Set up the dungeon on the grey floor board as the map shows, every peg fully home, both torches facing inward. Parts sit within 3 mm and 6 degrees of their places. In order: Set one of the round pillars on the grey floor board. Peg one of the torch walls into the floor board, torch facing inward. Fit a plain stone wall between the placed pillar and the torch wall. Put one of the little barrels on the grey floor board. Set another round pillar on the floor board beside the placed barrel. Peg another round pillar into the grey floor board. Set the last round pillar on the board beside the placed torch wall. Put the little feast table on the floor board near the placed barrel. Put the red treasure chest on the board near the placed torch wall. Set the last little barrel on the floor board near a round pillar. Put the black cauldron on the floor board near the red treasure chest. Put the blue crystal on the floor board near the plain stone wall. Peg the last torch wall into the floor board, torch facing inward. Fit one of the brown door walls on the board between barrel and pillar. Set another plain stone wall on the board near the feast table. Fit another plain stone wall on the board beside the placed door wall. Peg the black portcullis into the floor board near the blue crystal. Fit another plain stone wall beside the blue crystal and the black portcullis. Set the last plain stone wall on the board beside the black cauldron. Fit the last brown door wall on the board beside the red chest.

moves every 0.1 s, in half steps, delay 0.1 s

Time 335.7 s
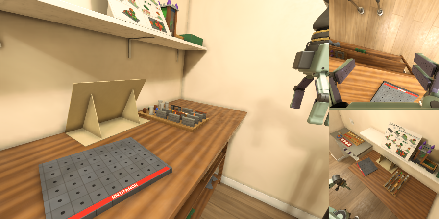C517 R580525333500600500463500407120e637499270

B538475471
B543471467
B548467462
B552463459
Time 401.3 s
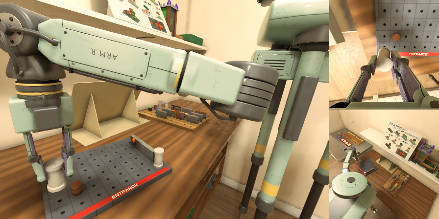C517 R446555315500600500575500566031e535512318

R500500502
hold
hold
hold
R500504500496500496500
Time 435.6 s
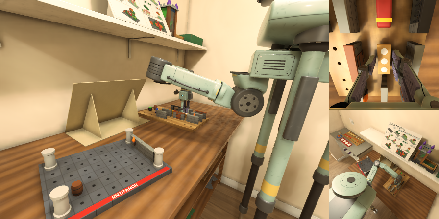C517 R537579495500600500559500581038e494508416

hold
R498498500500500500462
hold
R500500500
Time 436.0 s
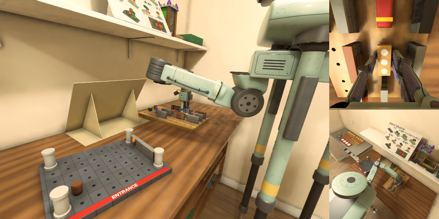C517 R536580495500600500559500581036e494508416

hold
hold
hold
hold
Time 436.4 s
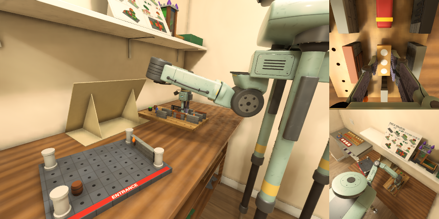C517 R536580495500600500559500581027e494508416

hold
hold
hold
R500488500
R500470500
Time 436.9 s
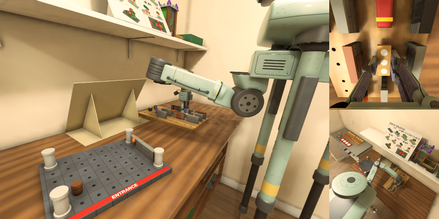C517 R536580495500600500559500581026e494508416

R498446498500494500500
R495430491500490500500
R483424468500484500500
R471432445500480500500e492490435
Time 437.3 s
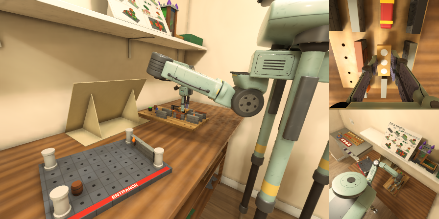C517 R536569494500600500556500583026e495503414

R459452426500476500500e483520418
R450476415498476498500e487520404
R446492407498476498500e498510393
R449498405498478500500e506506388
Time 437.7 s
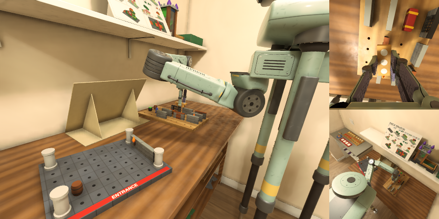C517 R527558480500600501541499591026e493503396

R450502409498478500500e512512393
R446502407498476500500
R446502407498476500500
R448500409498478500500e542492397
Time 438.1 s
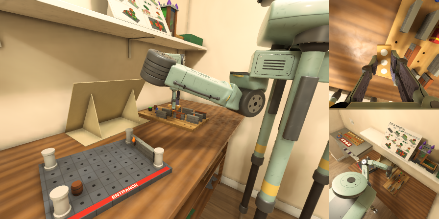C517 R515558459500600501524499597026e495505371

R448500407498478500500e548496398
R450500409498478500500e547510408
R448502407500476502500e550518414
R448500409500478502500
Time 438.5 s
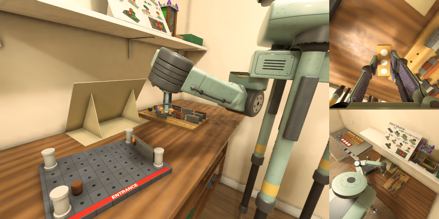C517 R504558439500600500507500600026e505506349

R448500409498478500500
R446500407498476500500
R446500407498476500500
R448498409500478500500
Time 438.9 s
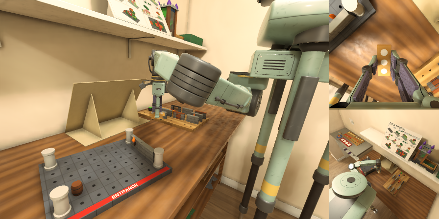C517 R492558418500600500489500599026e516510332

R450500411500478502500
R448500409498478502500e549496464
R448500407498478500500
R448500409498476500500
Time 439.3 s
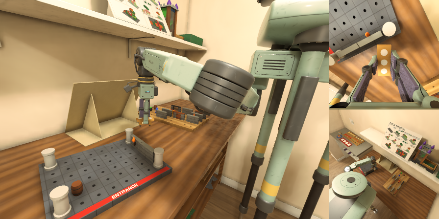C517 R481558398500600500472500596026e528512322

R448500409500476502500
R448500409500478502500
R448500409498478502500
R448500411498478500500
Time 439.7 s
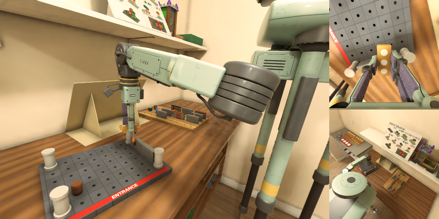C517 R469558378500600501456499590026e535513317

R446502407498476500500
R448504409498478502500
R457506424500482502500
R465508441500484502500
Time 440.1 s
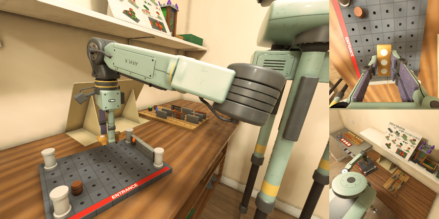C517 R457558357501600500441500581026e536513317

R475510462498490502500
R486512477498494500500
R493508491
hold
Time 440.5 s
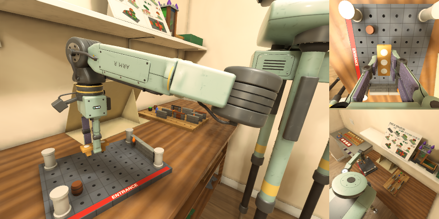C517 R452560347500600500434500575026e535514317

hold
hold
hold
R502514500
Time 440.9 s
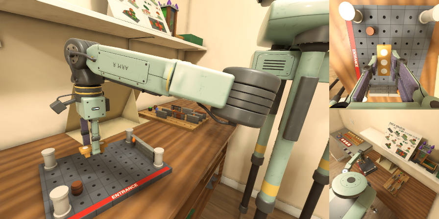C517 R451561347500600500434500575026e535514317

R502532500
R500550500
R498562500
R500556500e505536492
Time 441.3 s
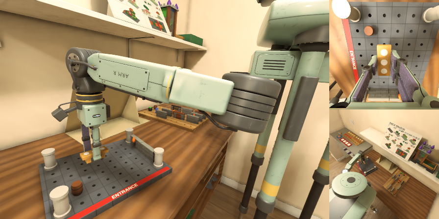C517 R451567347500600500434500575026e535517316

R500542500
R500530500
R500522500
R500518500
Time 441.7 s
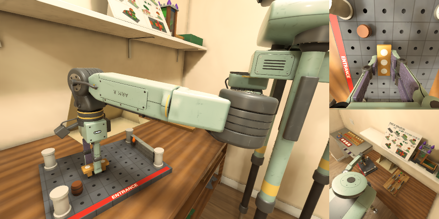C517 R451577347500600500434500575026e535523315

R500512500
R500506500
hold
hold
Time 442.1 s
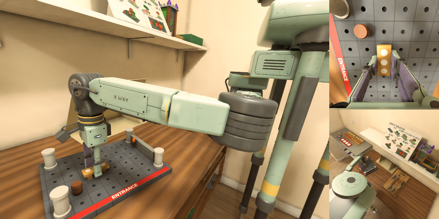C517 R451580347500600500434500575026e535524315

R500506500500502500510
R500506500500502500509
hold
R502498500
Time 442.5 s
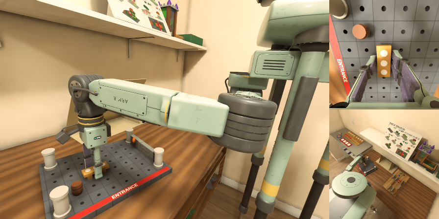C517 R451580347500600500435500576036e535525315

R502490500
R500478500
R502460504500502500500
R505440513500510500500
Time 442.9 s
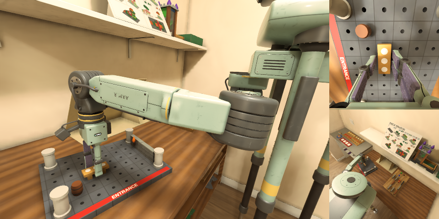C517 R452577347500600500435500576036e536524315

R515434532500516500500
R531440557500520500500
R541460576500522500500
R546478591500522500500
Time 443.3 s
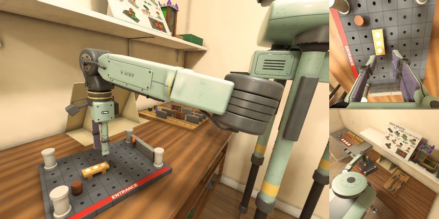C517 R456564356500600500445500583036e536517316

R549494597500522498500
R547500595500522498500
R547500597502524500500e479506510
R547500597502524500500
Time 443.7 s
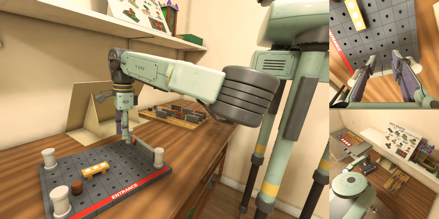C517 R467562377499600499460501592036e534514317

R547502597502522498500
R545502599502522498500
R544500594500522498500
R545500597500522498500
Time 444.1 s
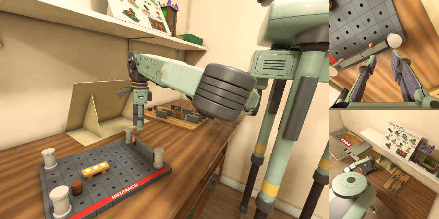C517 R478562398500600500477500597036e527514322

R543500598502522500500
R541500600502524500500
R539500598500524500500
R539502598500522498500e439496569
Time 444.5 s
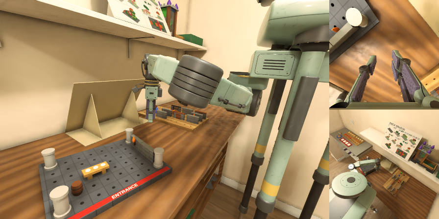C517 R487562420499600499494501600036e516510333

R539502600502522498500
R537500600502522500500
R533498597502522500500
R535500602502522500500
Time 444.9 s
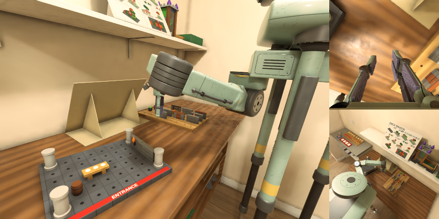C517 R496562442500600499511501599036e503508350

R533500599500522500500
R533500601500522500500
R531500601502522500500e471506602
R529500601502522500500e478506604
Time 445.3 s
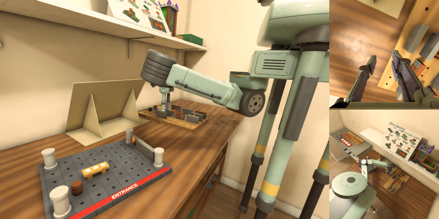C517 R504562464500600499528501596036e495505372

R529500603502522500500
R529500601502522500500
R529502601502524500500
R527502601502522500500
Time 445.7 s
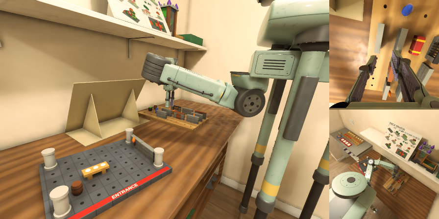C517 R511562487500600499544501590036e492506396

R526504593502520500500
R521508578502518500500
R515510560502514500500
R507512535
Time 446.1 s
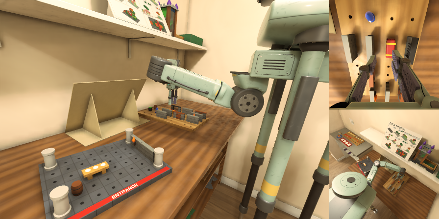C517 R516564506500600499557500582036e494507417

R502510518502502500500
R499504506
hold
hold
R500514500
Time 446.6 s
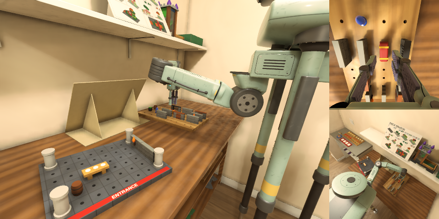C517 R517565510500600500559500581036e495508422

R500530500
R500546500
R500554500
R500550500
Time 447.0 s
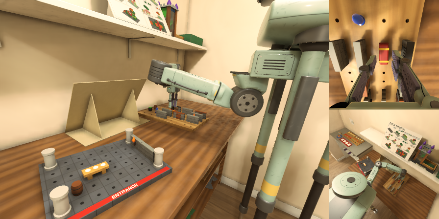C517 R517571510500600500559500581036e495511422

R500538500
R500524500
R500514500
R500506500
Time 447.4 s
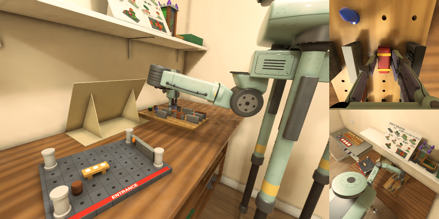C517 R517580510500600500559500581036e494515422

hold
R500500500500500500464
hold
hold
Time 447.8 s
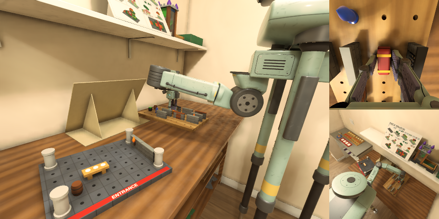C517 R517581510500600500559500581036e494516422

hold
hold
hold
hold
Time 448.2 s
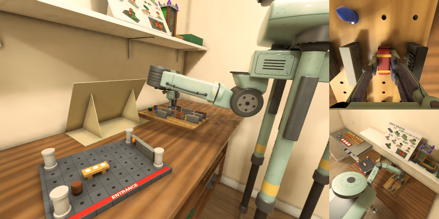C517 R517581510500600500559500581025e494516422

hold
hold
hold
R500486500e500500500
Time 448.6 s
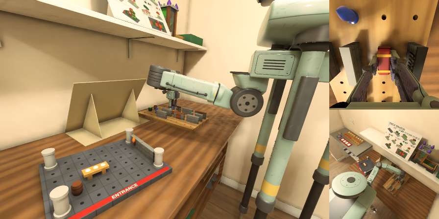C517 R517581510500600500559500581025e494516422

R500468498
R498446496500502500500
R497432490
R491426467500504500500
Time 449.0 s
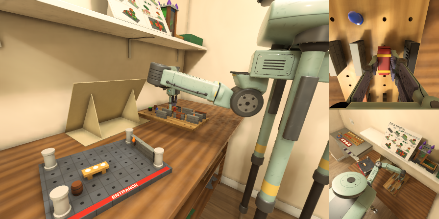C517 R517572509500600500559500580025e494513422

R483430440
R477450418500504500500
R475476405498504500500
R471492399498504500500
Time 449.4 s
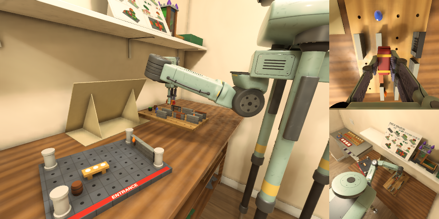C517 R513559495499600501562500579025e493506409

R473500399498504498500e495510401
R473502399498506498500e499518400
R469502399e507516398
R465500396498504500500e516512397
